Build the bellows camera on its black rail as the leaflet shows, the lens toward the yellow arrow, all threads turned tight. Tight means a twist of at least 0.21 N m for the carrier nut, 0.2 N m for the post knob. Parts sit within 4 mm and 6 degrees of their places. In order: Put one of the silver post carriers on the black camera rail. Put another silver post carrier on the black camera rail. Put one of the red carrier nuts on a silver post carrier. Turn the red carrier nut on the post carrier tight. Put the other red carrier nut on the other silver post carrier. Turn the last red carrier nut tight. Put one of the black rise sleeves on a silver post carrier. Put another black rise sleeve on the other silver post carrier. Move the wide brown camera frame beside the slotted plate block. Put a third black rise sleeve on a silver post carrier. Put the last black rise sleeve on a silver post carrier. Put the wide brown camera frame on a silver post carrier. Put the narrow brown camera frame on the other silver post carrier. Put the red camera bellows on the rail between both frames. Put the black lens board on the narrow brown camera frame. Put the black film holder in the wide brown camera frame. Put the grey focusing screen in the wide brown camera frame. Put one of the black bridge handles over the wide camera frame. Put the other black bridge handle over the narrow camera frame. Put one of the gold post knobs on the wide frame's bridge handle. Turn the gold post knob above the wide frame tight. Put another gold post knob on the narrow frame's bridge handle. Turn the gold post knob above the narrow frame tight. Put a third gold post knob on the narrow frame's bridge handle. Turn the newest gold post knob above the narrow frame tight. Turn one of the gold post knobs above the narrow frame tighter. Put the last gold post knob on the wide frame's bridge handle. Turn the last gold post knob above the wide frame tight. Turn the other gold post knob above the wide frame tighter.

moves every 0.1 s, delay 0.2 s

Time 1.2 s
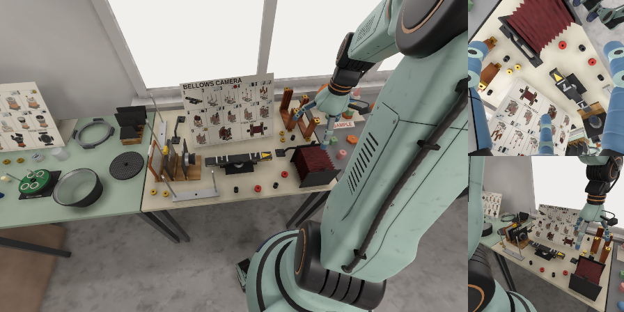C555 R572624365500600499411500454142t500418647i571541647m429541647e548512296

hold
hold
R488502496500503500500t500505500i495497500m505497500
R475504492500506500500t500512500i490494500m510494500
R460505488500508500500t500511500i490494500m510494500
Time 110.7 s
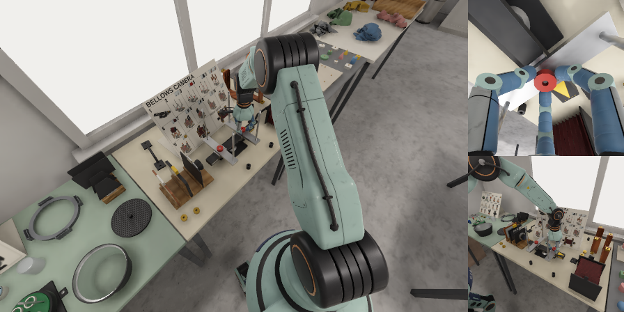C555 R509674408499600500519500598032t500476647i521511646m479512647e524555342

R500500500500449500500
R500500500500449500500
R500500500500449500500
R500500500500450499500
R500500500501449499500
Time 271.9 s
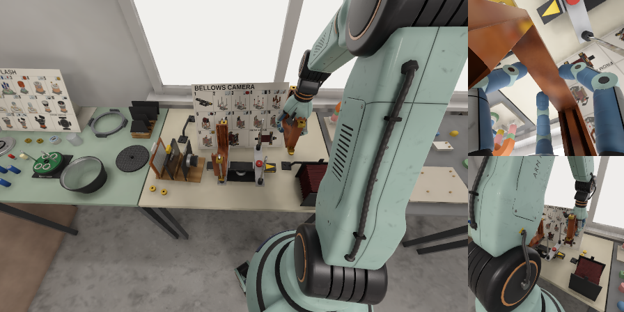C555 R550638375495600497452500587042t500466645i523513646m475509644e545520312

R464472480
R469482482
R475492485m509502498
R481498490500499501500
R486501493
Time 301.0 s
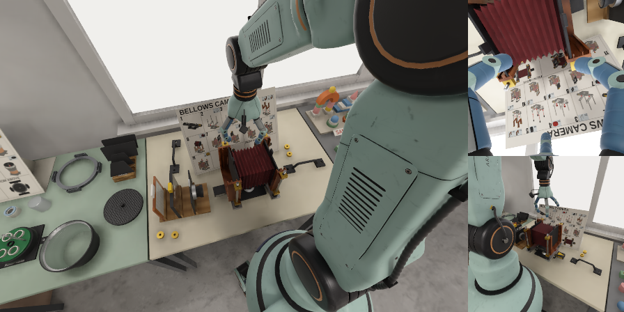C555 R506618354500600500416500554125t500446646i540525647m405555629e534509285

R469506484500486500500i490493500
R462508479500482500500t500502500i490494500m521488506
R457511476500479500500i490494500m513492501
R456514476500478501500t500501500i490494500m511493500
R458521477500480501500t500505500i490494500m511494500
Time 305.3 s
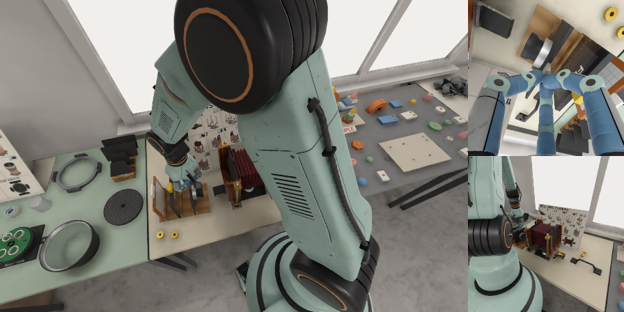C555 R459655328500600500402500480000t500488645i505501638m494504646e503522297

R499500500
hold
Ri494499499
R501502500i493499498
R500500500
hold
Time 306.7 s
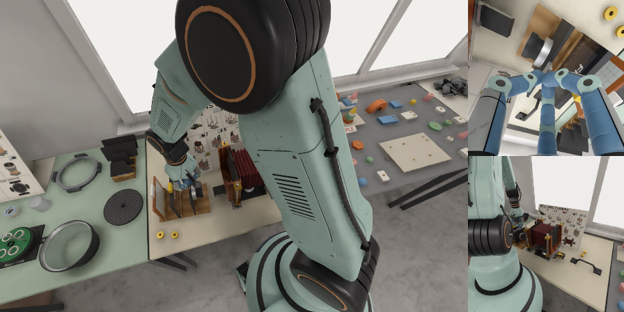C555 R459654328500600500402500480000t500489646i506500640m496506646e503522297

Rt500499499i506507504m498498498
Rt500493500i510509505m490502500
Rt500491501i511510506m487505501
Ri511509506m487505502
Ri512509507m490503502
Ri514508507m495501501
Ri515508507m499500500
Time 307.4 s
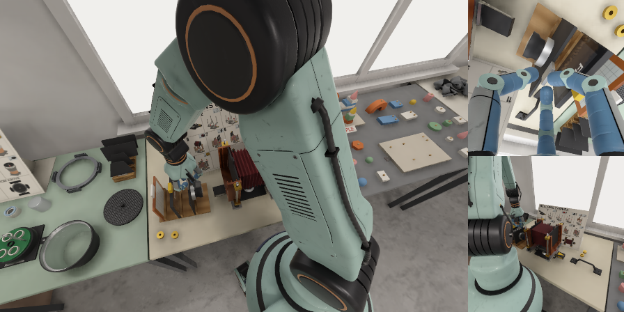C555 R459653328500600500402500480018t500480646i509506642m483510646e504522297

R501505499i517509507m502500499
R501509499i518509507
R502512498i520509508
Ri521511509
Ri524513511
Ri526514512
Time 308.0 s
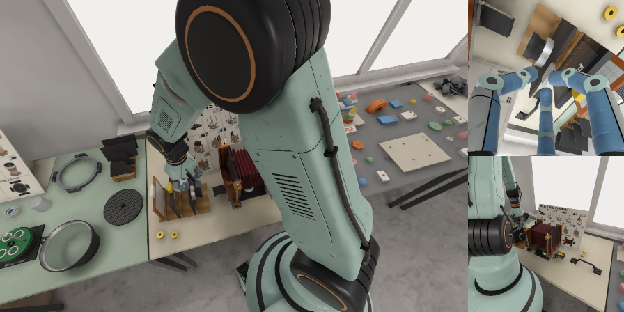C555 R459654329499600500402499480019t500480646i510506641m482511646e503522297

Ri528515512
Rt500505500i512507509m503498500
Ri507504507
Rt500505500i506503506m503498500
Rt500505500i506505507m503498500
Rt500505500i506506507m503498500
Rt500505500m503498500
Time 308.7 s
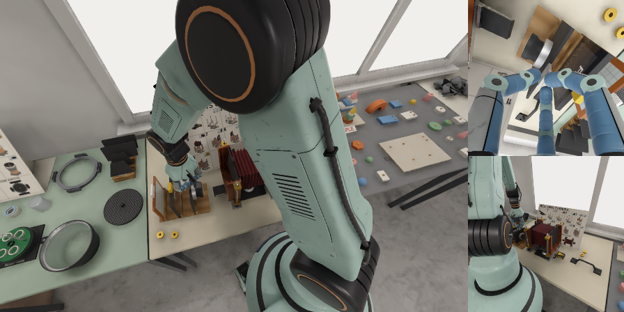C555 R459654328500600500402500480011t500485646i507502639m485509646e503522297

Rt500499500m504498501
Rm504498500
Rm504497500
Ri509508508m505497500
Ri510509508m505497500
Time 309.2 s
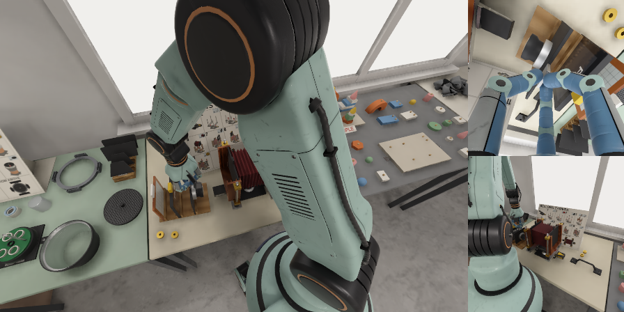C555 R459654328500600500402500480006t500486647i506501639m489506647e503522297

Rt500501499
Rt500507497i504505505m507495495
Rt500512494i497501502m513491490
Rt500516492i492499499m518488486
hold
Rm516488487
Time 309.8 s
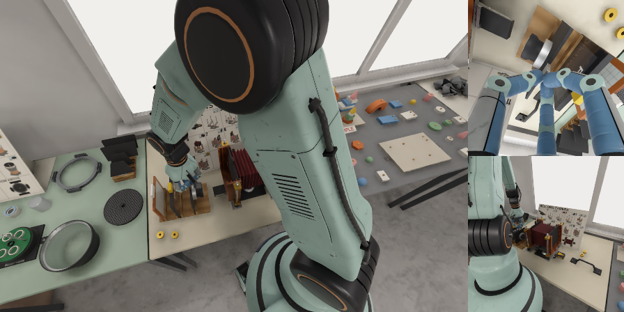C555 R459654328500600500402500480000t500488646i506500638m495505646e503522297

hold
hold
R499500501
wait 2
R500502500i493500498m515487488
hold
R500500500
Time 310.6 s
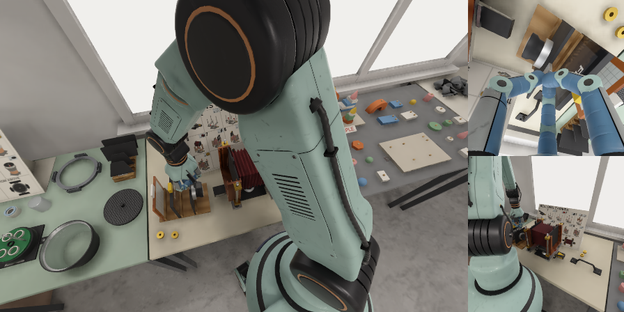C555 R459654328500600500402500480000t500490646i506500640m498507646e503522297

hold
Rt500511494i495501499m512488490
Rt500507497i499504502m507491494
R500502500t500505498i502504503m505493496
R500505500t500499499i505506504m498497498
R500507500t500493500i510509506m489502500
R500507500t500490501i512510507m485505501
Ri514512509m485504502
Ri516514511m489502502
Ri518514512m496500501
Ri521515512m500499500
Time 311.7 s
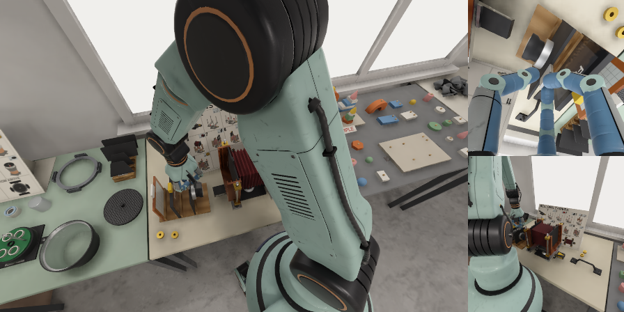C555 R459654328500600500402500480014t500481647i506502638m485511646e503522297

Ri523515513m502499500
R500509500i526516513
Ri528516513m503499499
Ri530518513
Ri532519513
R501511499i533519512m502499499
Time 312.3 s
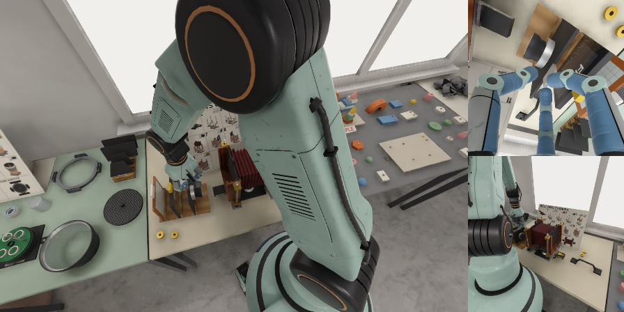C555 R458654329499600500402499480019t500479647i508506641m481511647e503522297

Ri534519512
Rt500506500i513507509m501499500
Ri507503507
Rt500506500i505502506m500499500
Rt500506500i506504507m501500500
Rt500506500i506506508
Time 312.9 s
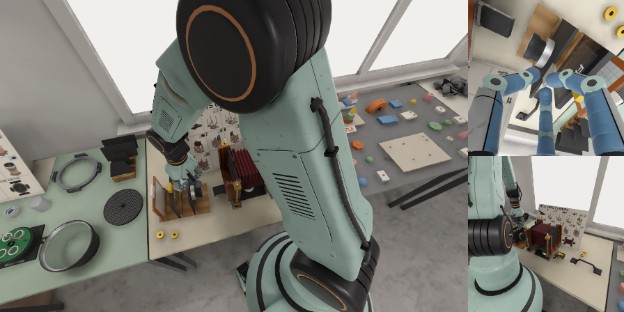C555 R459654328499600500402499480012t500485647i506502640m482510647e503522297

Rt500506500i506506508
Rt500507499
Rt500508499
Rt500507498
Ri509506508
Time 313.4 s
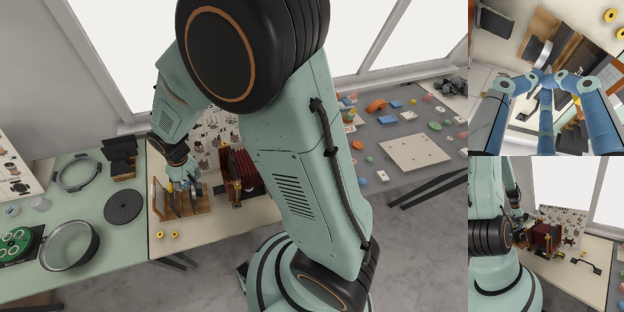C555 R459654328500600500402500480008t500489648i504500639m483510647e503522297

Rt500509495i505503505m507495497
Rt500515492i498499501m514491493
Rt500519489i493496498m519488489
hold
Rm510490493
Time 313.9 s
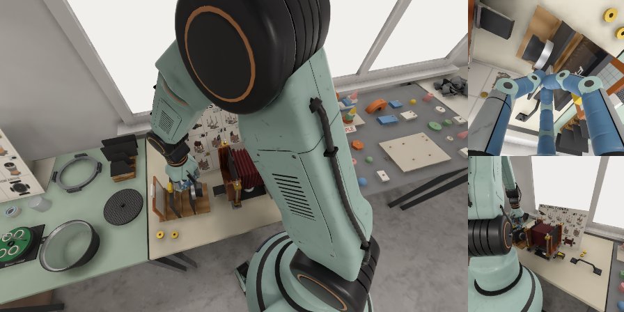C555 R459654328500600500402500480003t500492648i504502639m487509645e503522297

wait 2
R499507501t500517490i494496499m508492494
R499506501t500507494i501500503m502495498
Rt500494498i510505507m494500502
Rt500488499i514508508m490502504
R500507501i516510509m489503504
R500508500i519512511m490502503
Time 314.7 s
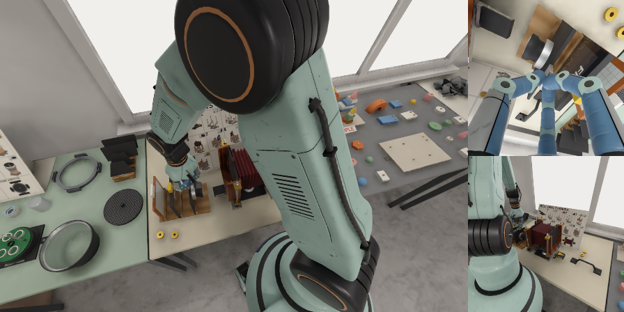C555 R459654328500600500402500480003t500488646i504501638m491508644e503522297

Ri521514512m495501501
Ri524515513m499500500
R501509500i527516513m502500499
Ri530517514
Rt500505500i518509512m505497499
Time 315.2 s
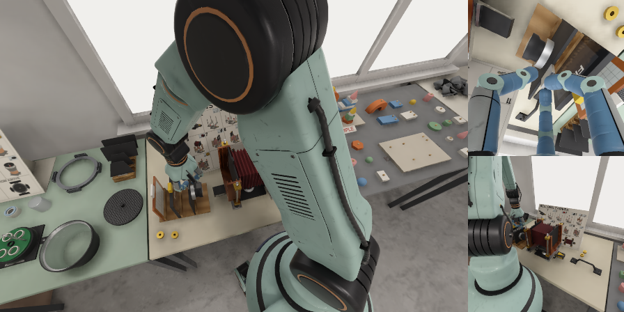C555 R459654328499600500402500480017t500480647i505504638m480511647e503522297

Ri511505509m504497500
Rt500505500i509504508m499500500
Rt500505500i508505509m499501500
Rt500505500m498501500
Rt500505500i509507510
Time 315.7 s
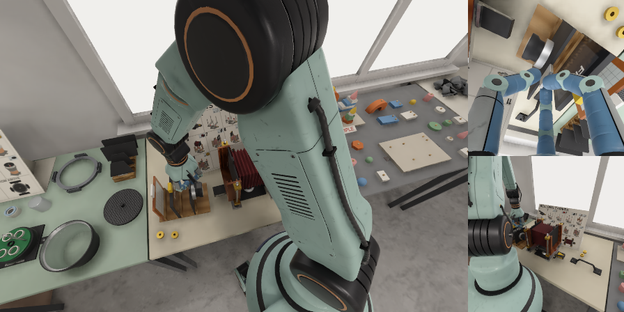C555 R459655328500600500402500480010t500485647i504501637m484509647e503522297

Rt500506500i513509510
Rt500507499
Rt500508499
R499508501t500507496i507504507m508496497
Rt500512492i500500503m515492492
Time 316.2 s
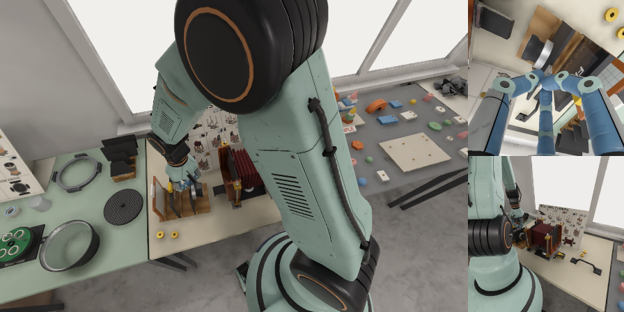C555 R459655328500600500402500480007t500490648i503502637m482510647e503522297

Rt500516489i495496500m519489489
hold
Rt500516491m511491493
hold
hold
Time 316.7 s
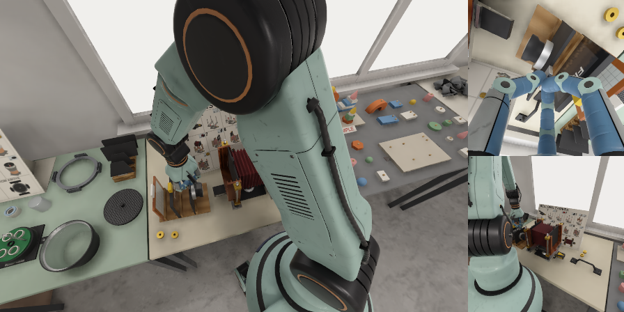C555 R459655328500600500402500480000t500491647i501502636m491508643e503523297

R500496501
R502484501
R505469502t500517490
R510458502t500505499i509504508m495498504
R517454503m496498504
R518463503t500505499i507503507m498497502
